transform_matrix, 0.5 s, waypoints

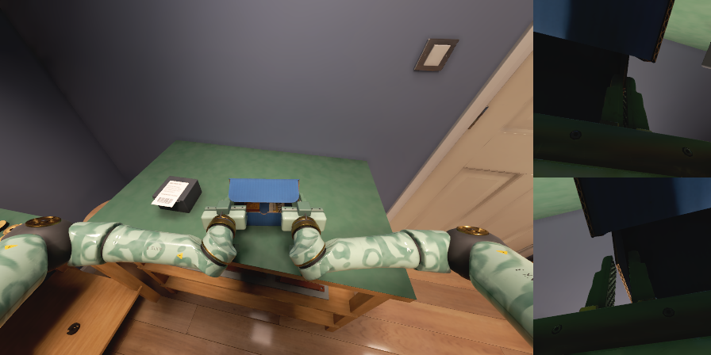R 531 -106 118, 98 -3 -22, 3 100 1, 16. L 539 101 116, 97 -2 -24, 2 100 -2, 2. Base. Camera 165 -2 541, 74 -2 -68, -2 -100 0
right matrix: -0.220 0.029 0.975 0.531 0.015 1.000 -0.026 -0.106 -0.975 0.008 -0.220 0.118; gripper: 0.016
left matrix: -0.235 0.020 0.972 0.539 -0.013 1.000 -0.024 0.101 -0.972 -0.018 -0.235 0.116; gripper: 0.002
base: 0.000 0.000 0.000

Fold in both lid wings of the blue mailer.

right matrix: -0.221 0.031 0.975 0.510 0.015 0.999 -0.028 -0.135 -0.975 0.008 -0.222 0.133
left matrix: -0.227 0.016 0.974 0.539 -0.012 1.000 -0.019 0.101 -0.974 -0.016 -0.227 0.117; gripper: 0.000
